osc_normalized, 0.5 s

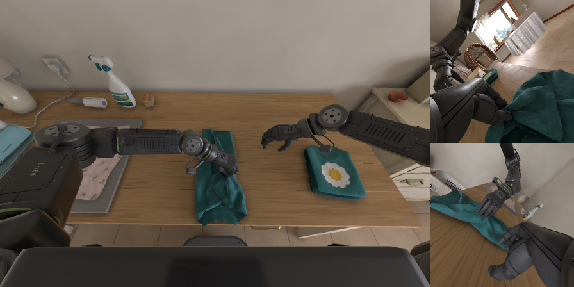R 447 -214 927, 3 15 -99, 17 97 15, 45, tips 13 10 105, 18 68 106, 3 68 105, -11 69 102, -23 70 92. L 368 -56 868, -5 -23 -97, 20 95 -24, 0, tips 13 -30 105, 18 -42 106, 3 -43 106, -11 -38 102, -23 -40 92. Base. Head 0 54. Camera 126 -1 1403, 58 0 -81, 0 -100 0

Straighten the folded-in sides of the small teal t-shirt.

[0.000, 0.000, 0.000, 0.000, 0.000, 0.000, -0.12, 0.000, 0.000, 0.000, 0.000, 0.000, 0.000, 0.000, 0.000, 0.000, 0.000, 0.000, 0.000, 0.000, 0.000, 0.000, 0.002, -0.099, 0.117, 0.114, -0.015, -0.030, 1.00, 0.000, 0.000, 0.000, 0.000, 0.000, 0.000, 0.000, 0.000, 0.000, 0.000, 0.000, 0.000, 0.000, 0.000, 0.000, 0.000, 0.000, 0.000, 0.000, 0.000]
